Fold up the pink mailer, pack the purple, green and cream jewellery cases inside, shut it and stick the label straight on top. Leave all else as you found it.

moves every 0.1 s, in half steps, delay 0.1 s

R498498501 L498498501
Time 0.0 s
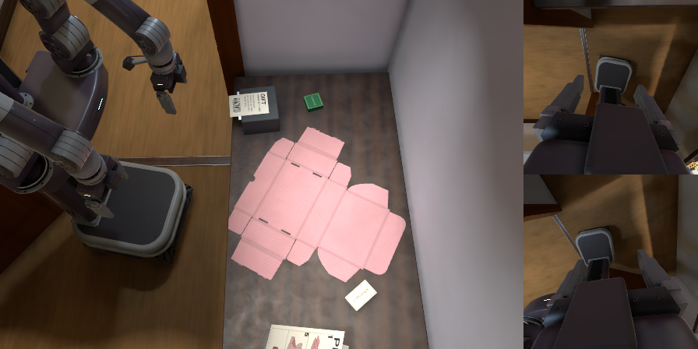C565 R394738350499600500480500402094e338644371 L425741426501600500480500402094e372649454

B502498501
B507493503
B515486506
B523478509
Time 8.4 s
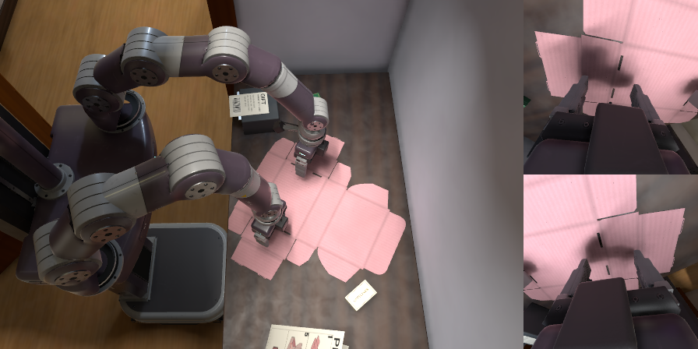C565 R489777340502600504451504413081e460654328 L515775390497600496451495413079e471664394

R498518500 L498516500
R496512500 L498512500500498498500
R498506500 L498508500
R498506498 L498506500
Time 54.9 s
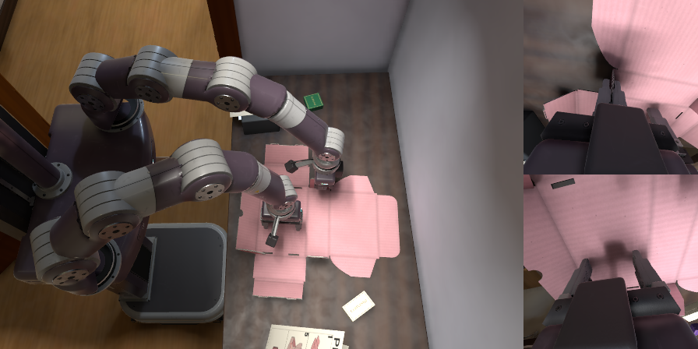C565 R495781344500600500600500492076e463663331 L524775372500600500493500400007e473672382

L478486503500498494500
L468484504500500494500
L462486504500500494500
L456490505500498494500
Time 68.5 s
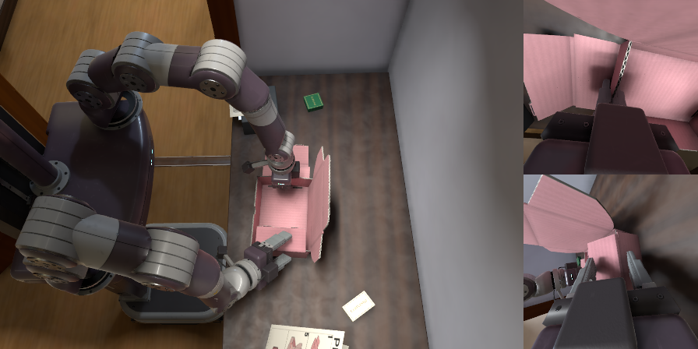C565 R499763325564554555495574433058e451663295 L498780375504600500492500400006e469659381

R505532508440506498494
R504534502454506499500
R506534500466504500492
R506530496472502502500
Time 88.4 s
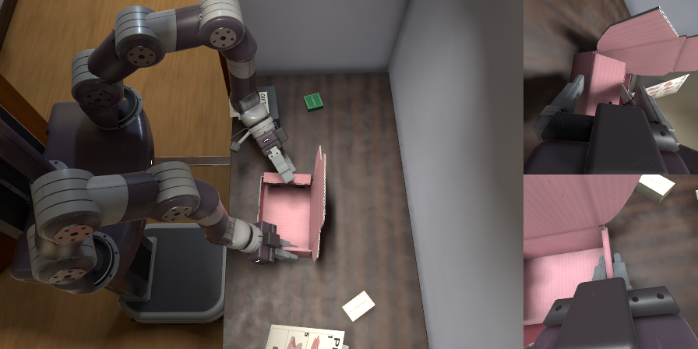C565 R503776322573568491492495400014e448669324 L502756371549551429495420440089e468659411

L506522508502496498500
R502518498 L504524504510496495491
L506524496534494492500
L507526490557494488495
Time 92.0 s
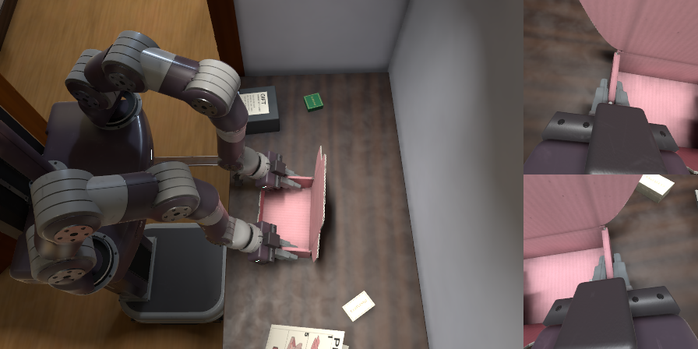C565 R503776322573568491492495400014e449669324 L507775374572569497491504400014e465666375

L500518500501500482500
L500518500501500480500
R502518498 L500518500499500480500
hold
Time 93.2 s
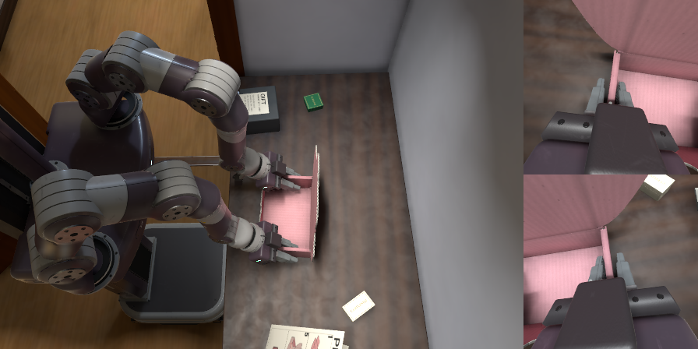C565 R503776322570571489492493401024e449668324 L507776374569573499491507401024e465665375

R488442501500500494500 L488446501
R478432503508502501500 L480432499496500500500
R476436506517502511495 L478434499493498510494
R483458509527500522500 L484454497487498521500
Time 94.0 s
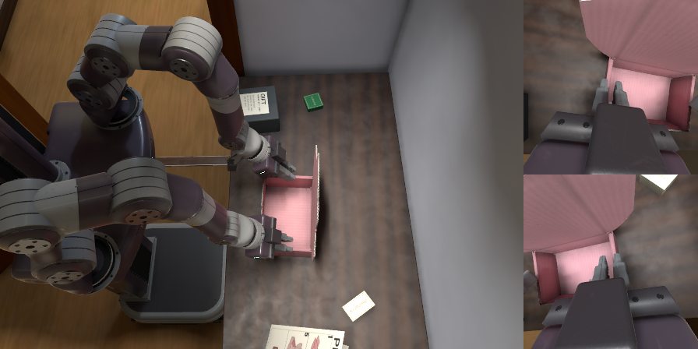C565 R499761325555583508492514401014e442648315 L503760373555583490492493401013e459644382

R480492501491500555500 L482492501511500553500
R482494501487496555493 L482496499513502553491
R490512501485492545500 L488512499513506547500
R494530500488490531500 L494528496510506535500
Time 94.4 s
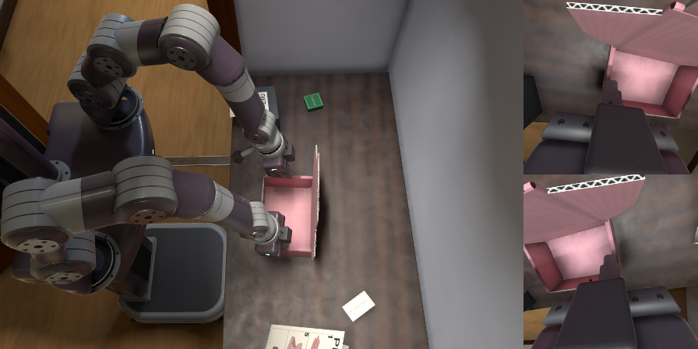C565 R496760325522598505487508401000e447645314 L500759373522597495494496400000e459640383

R498530500491492517500 L498528496505504520500
R498518500494498504500 L498520498503502508500
R496510498 L496512500
R496510498 L494510502
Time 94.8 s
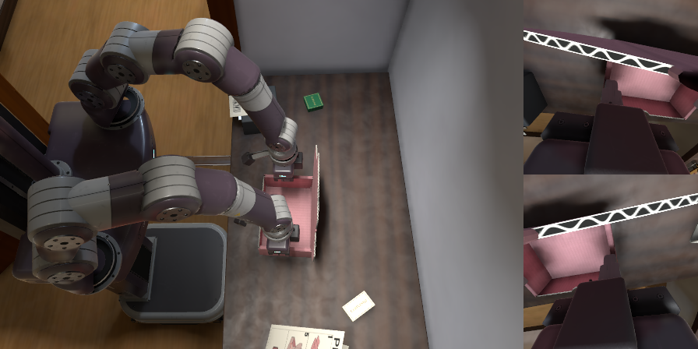C565 R496765325507600499492499400000e452650317 L500764373505600499492500400000e463646381

R496514498 L496512502
R496518498 L496516502
R496520498 L496518502
R496522498 L496520502
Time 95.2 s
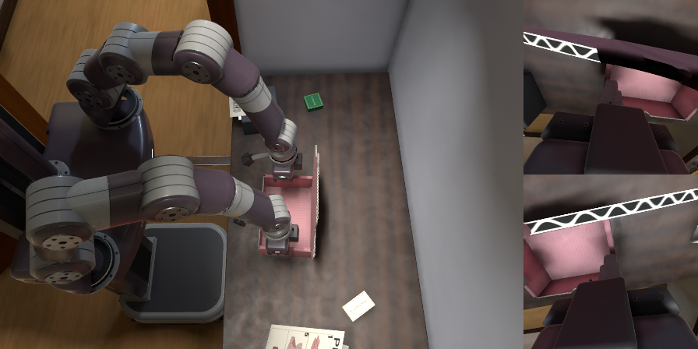C565 R496766325508600498491499400000e453651317 L500765372506600499492500400000e464647381

R496524498 L496522502
L496524502
R496524498
hold
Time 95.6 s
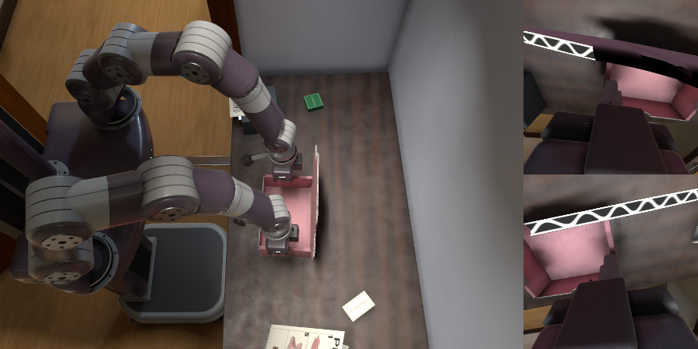C565 R496766325508600498491499400000e453651317 L500765372506600500491500400000e464647381

hold
hold
R496498496 L496492504500498502510
R495472490500500502512 L497464514500496500534
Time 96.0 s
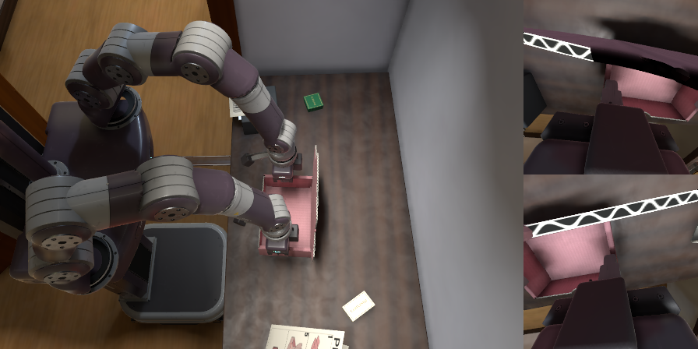C565 R496766325508600498491499400000e453651317 L500765372506600500491500400000e464648381

R494454462 L503456540500490494500
R490448431498502498516 L502464568501484490527
R488456411498506496500e477470447 L506480594501478488500e496482528
R500466404498508498514 L517490611501476486508
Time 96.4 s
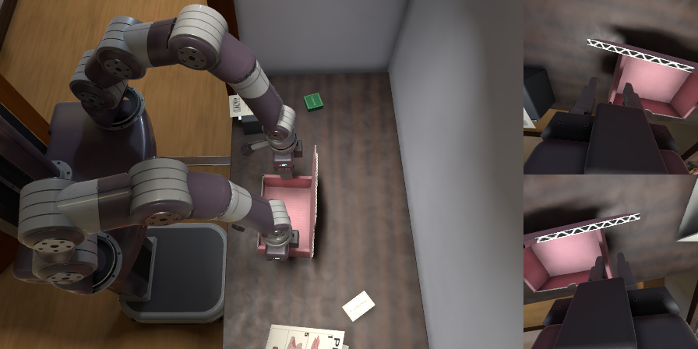C565 R495759318507600498491499400026e450645312 L500759380509600500498500400060e461641386

R524472406498510498500 L528502624501480488500
R551476417498514498510 L536508632501482490500
R576482439498518496500 L542512632501484492500
R592486460496522494508 L542512632501486492500
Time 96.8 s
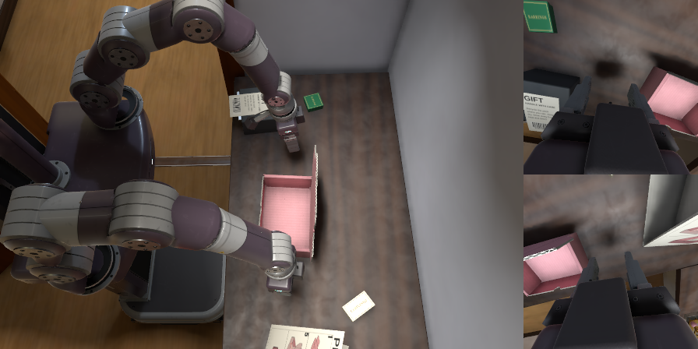C565 R499753299509600497484499401050e449642302 L505758404517599502513500401068e462641401

R601488476496522494500 L540514632503488492500
R603490481498522494509 L540512628503488492500
R603494483497524492500 L533510608502488494500
R599500484495530490513 L525508583502490494500
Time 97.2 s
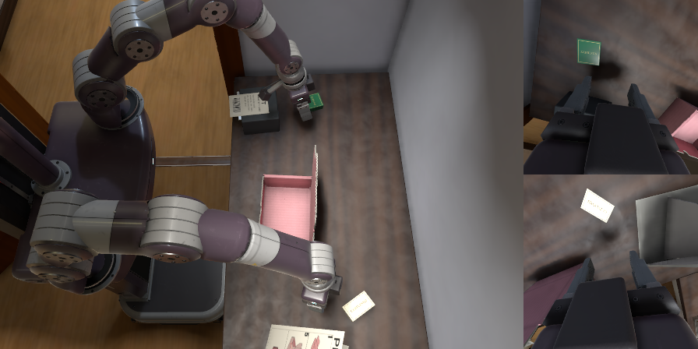C565 R520750293511599494469498405067e458650300 L514761431521598504522500402068e464648417

R584520493493546488500 L513504547
R562540502493560484509
R533552510493564482500
R511550511495558482500 L498498500
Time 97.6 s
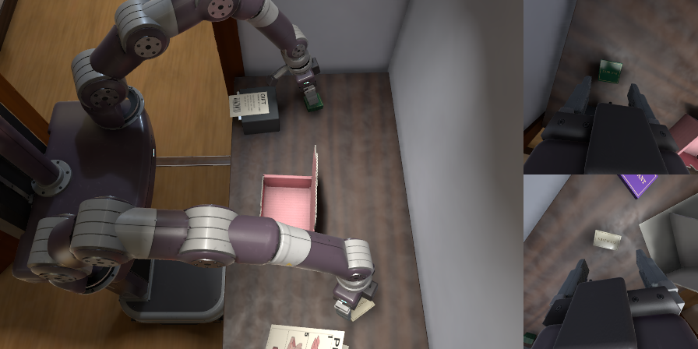C565 R537755291514598486441497419089e468664301 L518762442523597506526500403068e464652423

R499534510497536486500 L498498500
R498512504
R498500500500502498500
hold
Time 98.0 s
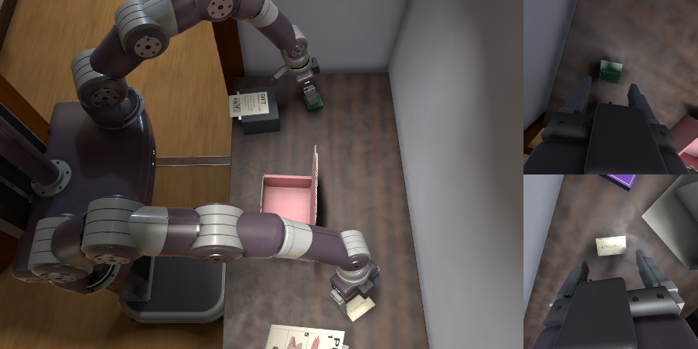C565 R539762293517596479421501438089e469669305 L518762443523597506526500403068e464652423

hold
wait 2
R496498498
R492498499 L496496498
hold
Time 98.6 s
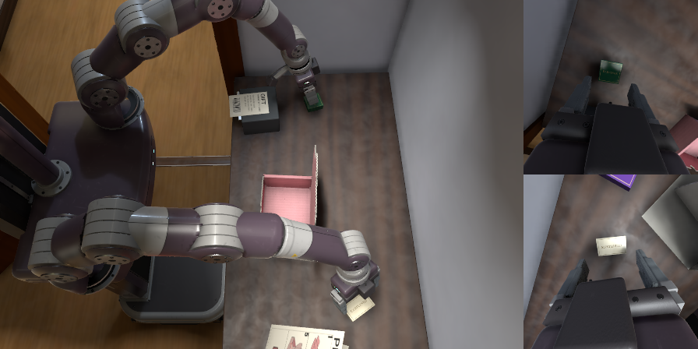C565 R539762293517596479421501438089e469669305 L518762442523597506526500403068e464652423

R496496498
hold
hold
R504524494502504502500 L500522500
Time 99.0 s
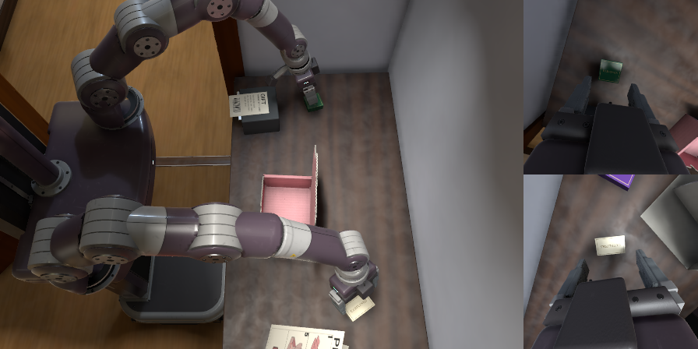C565 R538762293517596479421501438089e469669305 L518762442523597506526500403068e464651423

R507550490502508502500 L504546502
R511568485502510502500 L508562503
R511566485502510502500 L510560503
R507558486 L508552503
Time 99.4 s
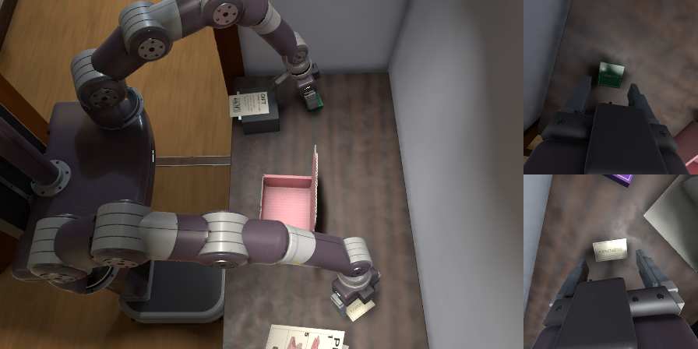C565 R540770291515597480419500442089e471678304 L519770443523597506526500403068e467658424

R503544490500502500471 L506538502500500498472
R500524494 L502520500
hold
R498500498
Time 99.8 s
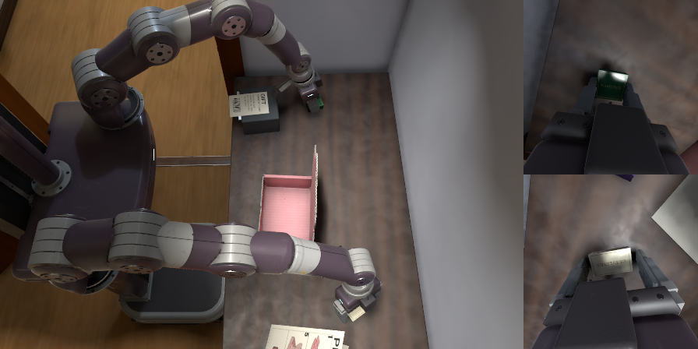C565 R541780289513597480417499444089e473689302 L521778444523597506526500403048e469666425

hold
hold
L496504498500502500490
hold
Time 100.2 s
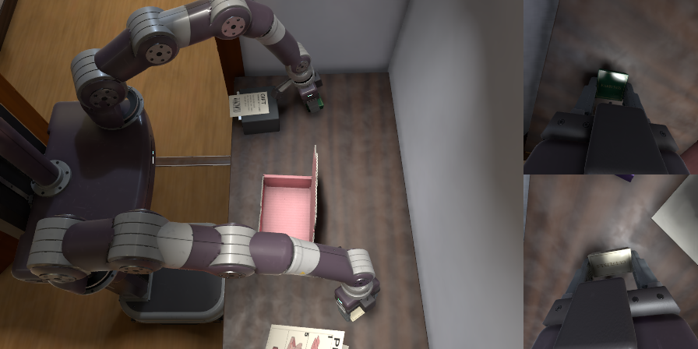C565 R541780289513597480417500444069e473689302 L521778443524597506526500403048e469666425

L496504498500500500500
hold
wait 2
R498494500 L496500498
R498468496 L496478500
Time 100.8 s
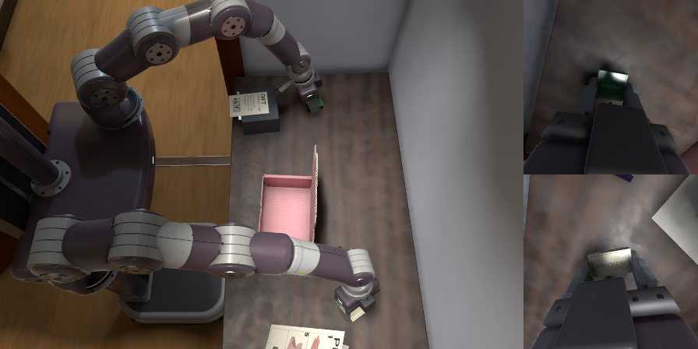C565 R541780289513597480417500444069e473689302 L521778443524597506526500403048e469666425

R497436492 L496450498
R493408490502496500500 L495420492500502500500
R487398491500486500500e492406493 L487410479500504500500e494462492
R480400497500464500500e496444496 L475424450500508502500e482428469
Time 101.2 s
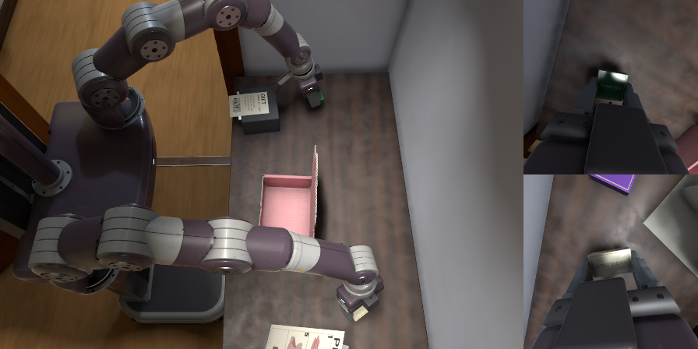C565 R541766288515597481418501442069e472678302 L521767443524597506525500403048e467659424

R468412508500442502500 L461446420500514502500
R443434516500432500500 L454468401500518500500
R413464518500436500500 L449486393500518500500
R395482517500448502500 L449490395498518500500
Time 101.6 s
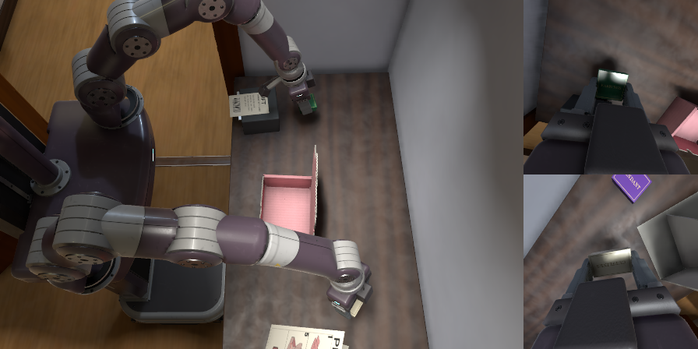C565 R533751290522597487448500415069e463660301 L513758426524597504515500401048e463644416

R387496515500460504500 L452492401498518502500
R385502515500468502500 L460494414498516502500
R387504517500468502500 L470494434500512502500
R392506531500470502500 L481496461
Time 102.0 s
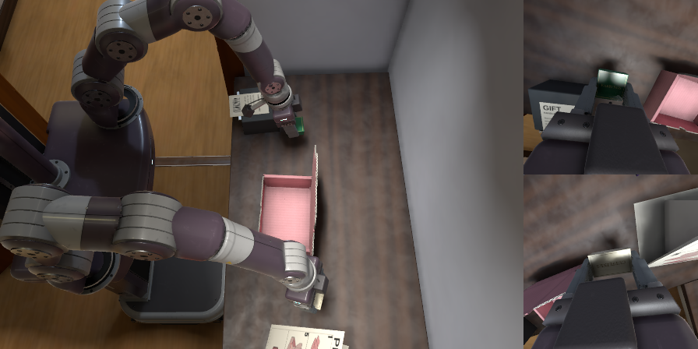C565 R508750294525597494477500403069e444644301 L504756406524597501503500400048e459638403

R401510552500472502500
R429514581500480502500
R459516605500488504500
R482518619
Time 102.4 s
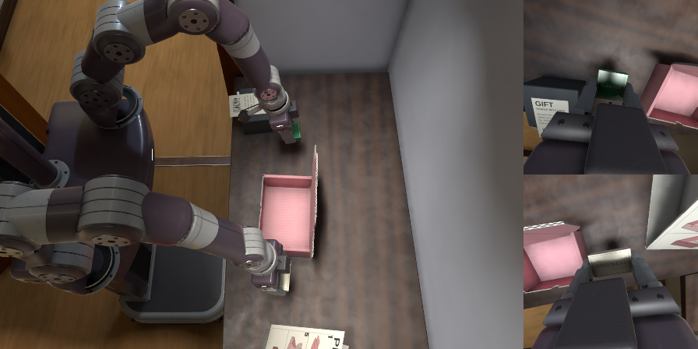C565 R494752306525597497490499400069e437640305 L503756404524597501502500400048e459638402

R494518623
R498518622
R498516622
R498516622
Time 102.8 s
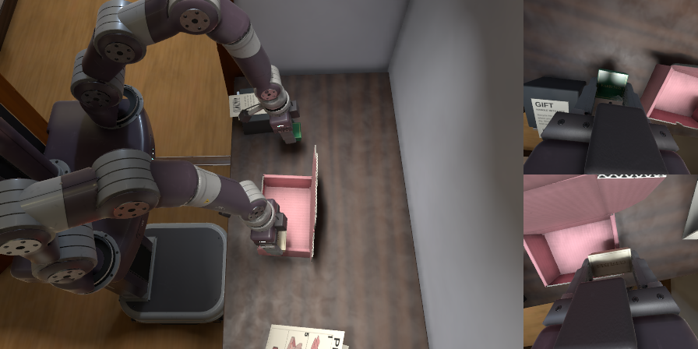C565 R493756331524597497491499400069e438645317 L503756404524597501502500400048e459638402

R498516618
R499514604
R499512584
R499506550
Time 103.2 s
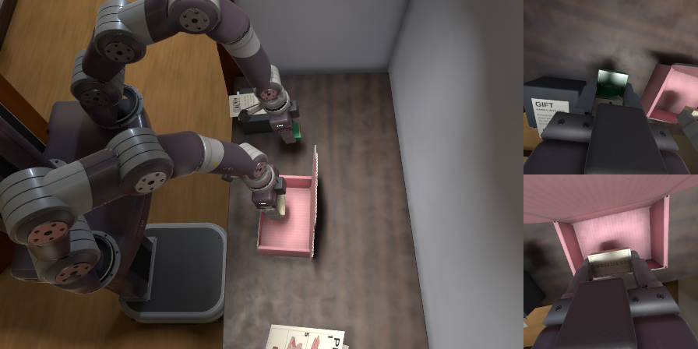C565 R493759353524597497492499400069e439651329 L503756405524597501502500400048e459638402

R497500518
hold
hold
hold
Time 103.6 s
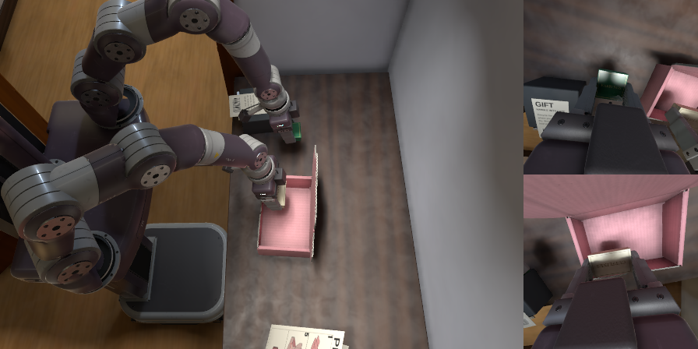C565 R493760358524597498492500400069e440653333 L503756404524597501502500400048e459638402

hold
R504526498
R508556497
R506572498502498498500
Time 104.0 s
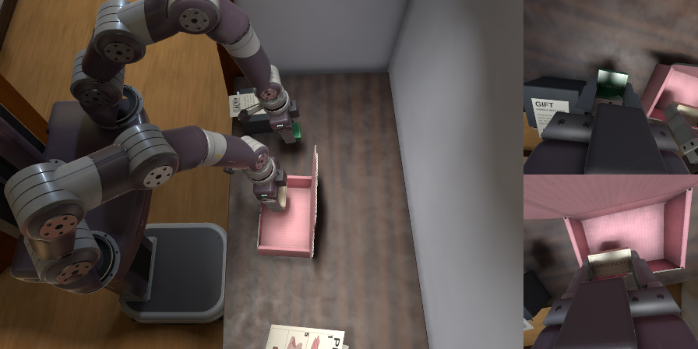C565 R494764357523597497492499400069e440654333 L503756405524597501502500400048e459638402

R502570500502498498500
R498558498
R498542498500500498510
R498522498500500498508
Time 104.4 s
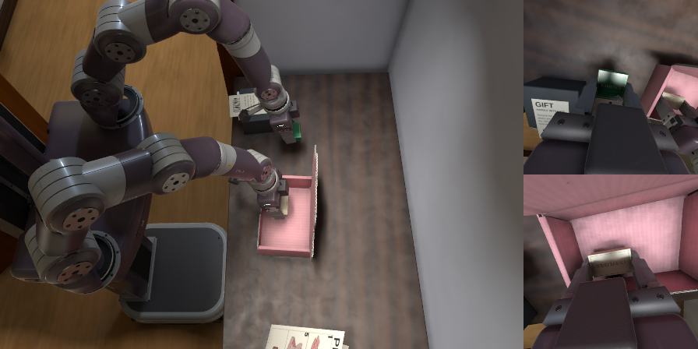C565 R495777357524597498492500400069e444665335 L503756405524597501502500400048e459638402

hold
hold
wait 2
R498494500
R498470500
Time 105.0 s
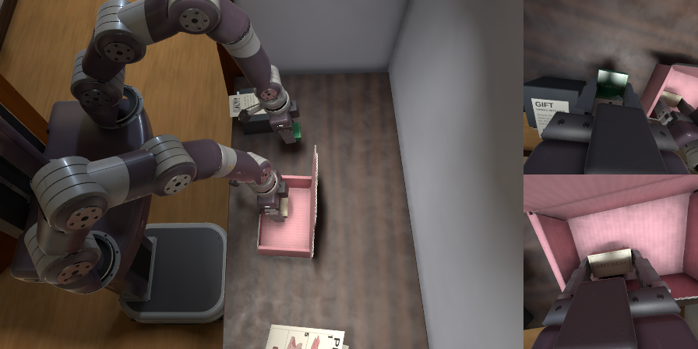C565 R495779357524597498492500400077e445668336 L503756404524597501502500400048e459638402

R498440498 L498498494
R498414496 L500500472500502498500
R493404488502500502497 L502500444500504498500
R481422455512496507500 L507502415500506500500
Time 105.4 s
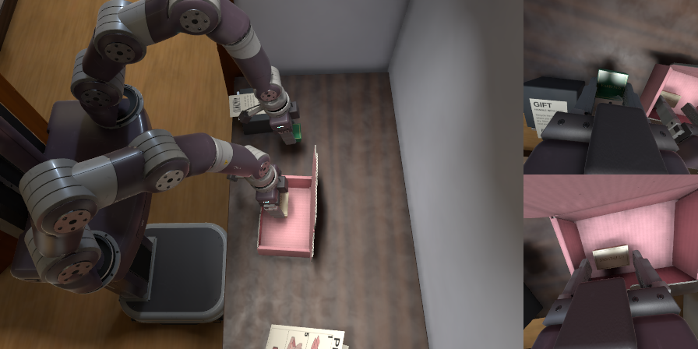C565 R495769357525597498492500400077e442659334 L503757403524597500502500400048e460638400

R471450420519494513497 L507504397500506500500
R465474392512498507500 L509506387500506500500
R464486380502500500497 L507504385500506498500
R462492378496502496500 L505504389500508498500
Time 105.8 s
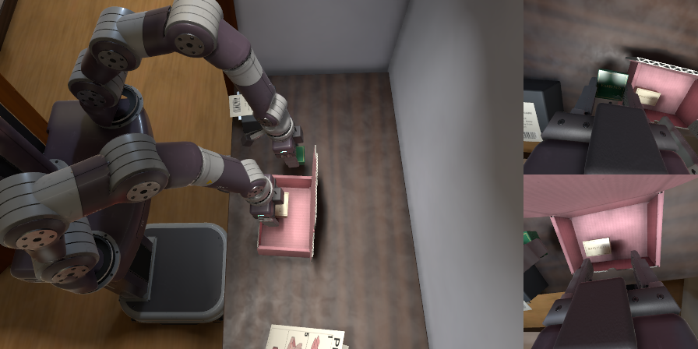C565 R490757344520598508495509401071e439645322 L506758384524597500498500400048e460640388

R462494378494502496497 L505504395498508500500
R462494378492502497500 L504506412498506500500
R462494376490502497497 L504504432
R462492376488502499500e493474450 L502502462e497508482
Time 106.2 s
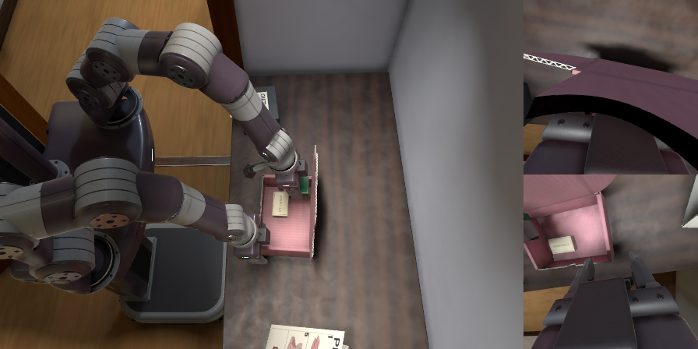C565 R482755319523597505494507400065e433640310 L507759362524597499493501400048e459644375

R462492378488504499500
R467494394
R473498416e473504462 L498498502
R483496449
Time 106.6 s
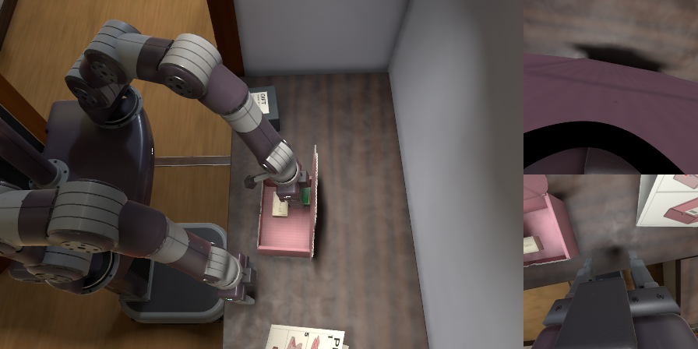C565 R475754296524597500493501400062e429636300 L508760357524597498493500400048e458645372

hold
R496500494
hold
hold
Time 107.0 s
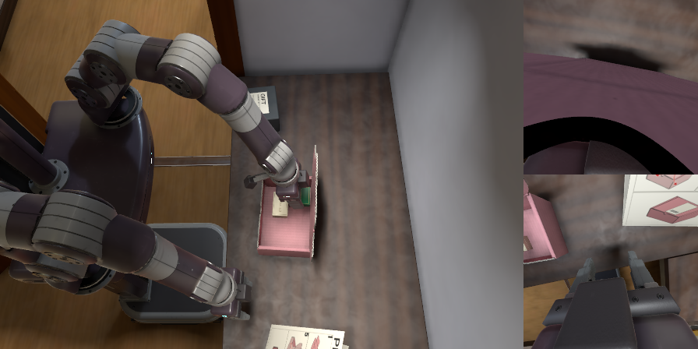C565 R473754290524597499492501400062e426636297 L508759357524597498493500400048e458645372

hold
hold
hold
L498498504
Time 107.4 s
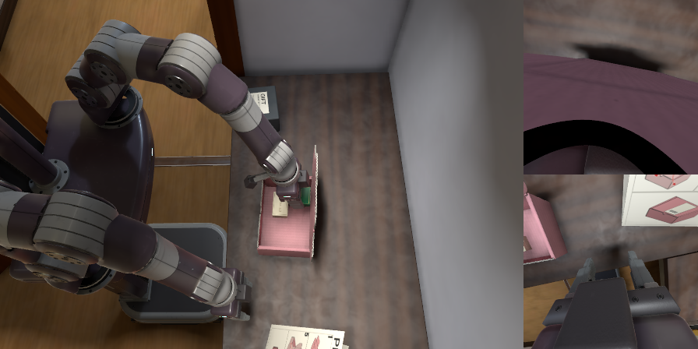C565 R473754289524597498492500400062e427636297 L508759357524597498493500400048e458645372

hold
hold
hold
L496528502500502500500
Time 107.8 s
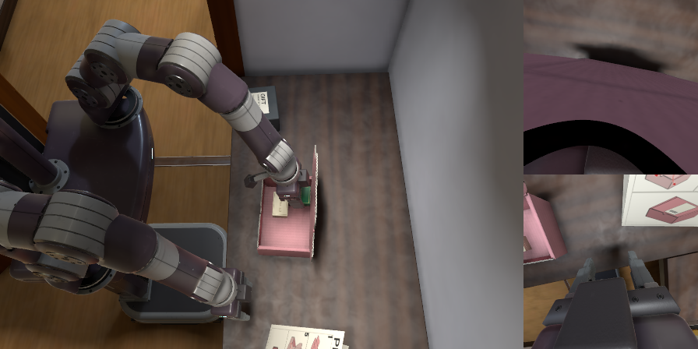C565 R473754289524597498492500400062e427636297 L508759358524597498493500400048e458645373

L494556504
L494572504
L496570502
L496560502
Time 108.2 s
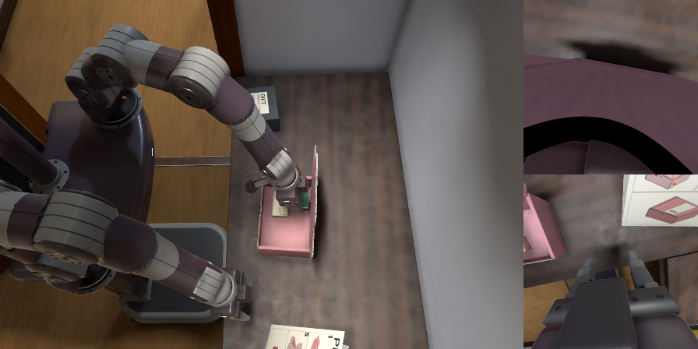C565 R473754289524597498492500400062e427636297 L507771358524597498492500400048e461653372

L498542502500500498510
L498520502500500500509
hold
hold
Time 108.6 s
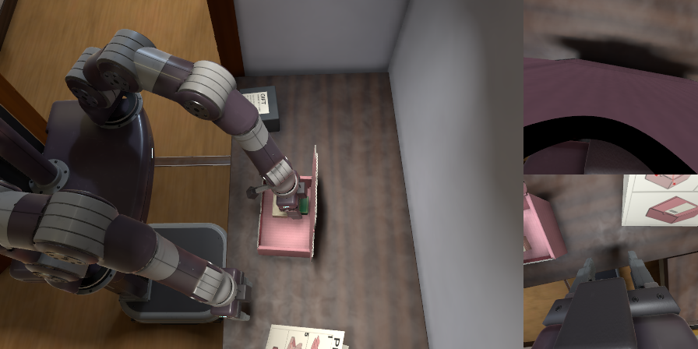C565 R473754289524597498492500400062e427636297 L507778358524597498492500400057e463661371

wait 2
L498494500
L492466501
L488434501498500500500
L484406503492500501500
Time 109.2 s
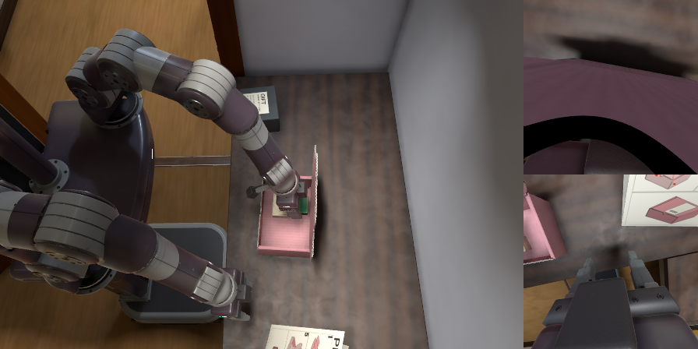C565 R473754289524597498492500400062e427636297 L507776358524597498492500400057e462659371

L479396509484494501494
L480406537479474489500
L486426569476452473493
L488442589472440466500
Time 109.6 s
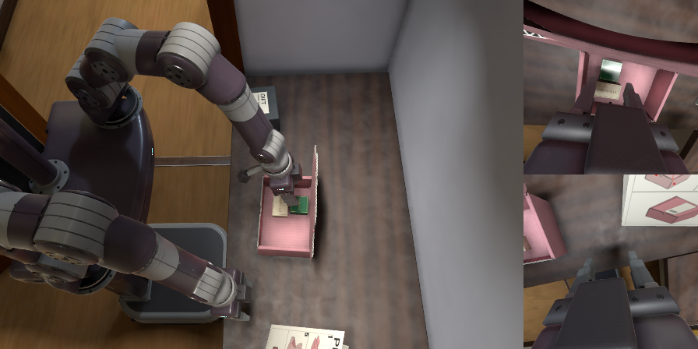C565 R473754289524597499492500400062e427636297 L503757361527596491499491400051e457640377

L488450595470438462496
L490458587474442466500
L495462574478456469500
L511464545486500471500
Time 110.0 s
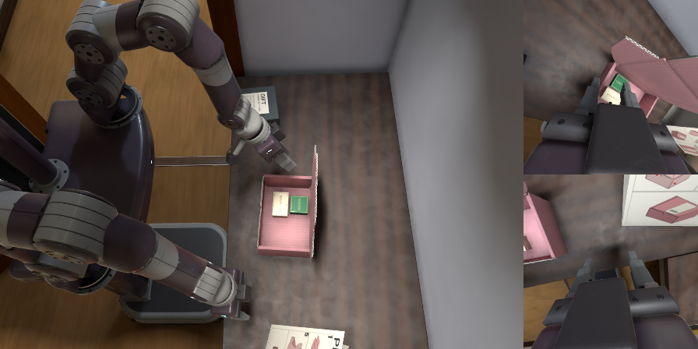C565 R473754290524597498492500400062e427636297 L501746379554583489534467412040e450632388

L527464518496544468500
L534466506500564468500
L534466502498568468500
L530466500498570468500
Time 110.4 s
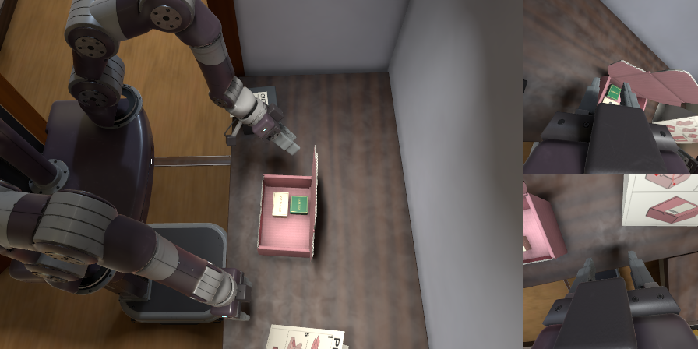C565 R473754290524597499492500400062e427636297 L506739385567569473509456411040e450632400

L526468500500572470500
L522470501506572472500
L518472503510574473500
L514476503517574477500
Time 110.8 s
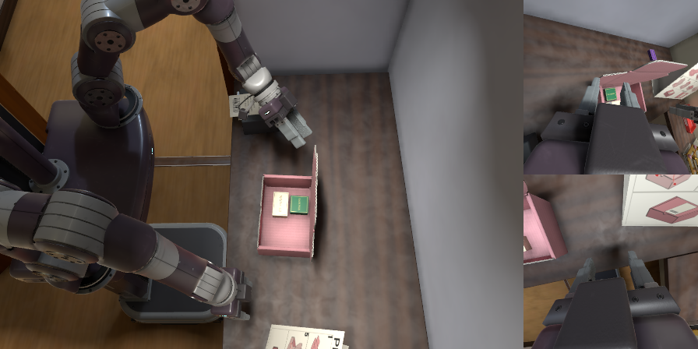C565 R473754290524597498492500400062e427636297 L512733385558557441456461419040e454636412

L510480505523574479500
L510482505527572480500
L508486507531568484500
L509488509535566486500
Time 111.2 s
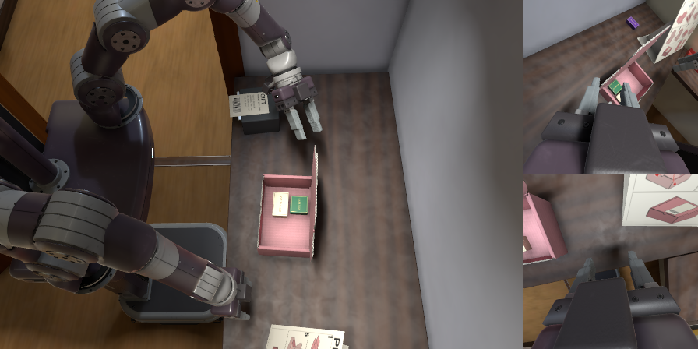C565 R473754290524597498492500400062e427636297 L515729386530560426415482450040e458638417

L509488509539564487500
L509490511541562489500
L509490511542556491500
L505492508528536496500
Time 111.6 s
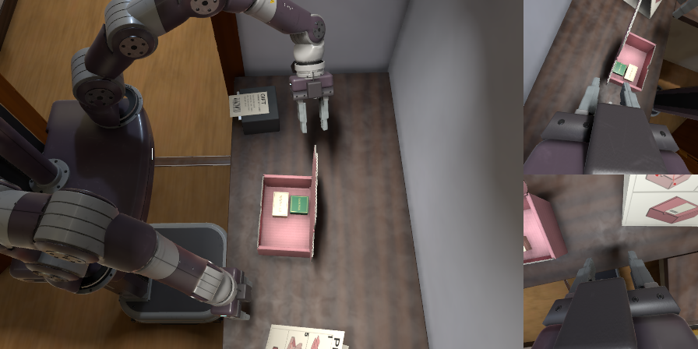C565 R473754290524597498492500400062e427636297 L517727388504578437400498491040e462639413

L500496502
L498498498502502500500
hold
hold
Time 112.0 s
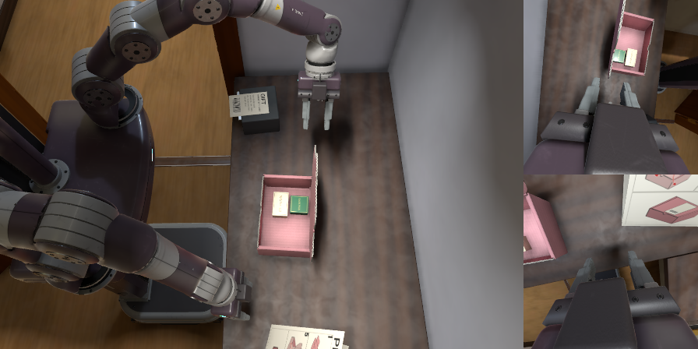C565 R473754290524597498492500400062e427636297 L518726389496585447400500507040e463640410

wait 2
L496500498
hold
L498498498
hold
